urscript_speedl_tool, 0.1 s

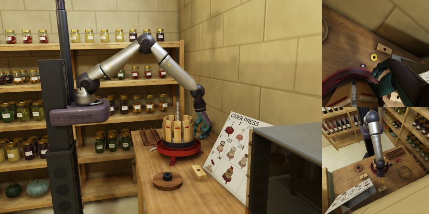R 187 400 1171, -46 89 1, 88 46 -9, 16, tips 15 30 124, 24 61 125, 6 61 125, -10 42 58, -22 41 52. Base. Camera 515, -1 20 98, 100 3 0

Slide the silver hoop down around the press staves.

speedl(in_tool([0.162, 0.016, -0.027, -0.10, 0.43, 0.79]), a=5)
rq_move(203)
set_thumb([0.000, 0.021, 0.010])
set_index([0.000, 0.000, 0.010])
set_middle([0.000, 0.009, 0.010])
set_ring([0.000, 0.000, 0.000])
set_little([0.008, -0.009, 0.042])
set_base([0.000, 0.000, 0.00])
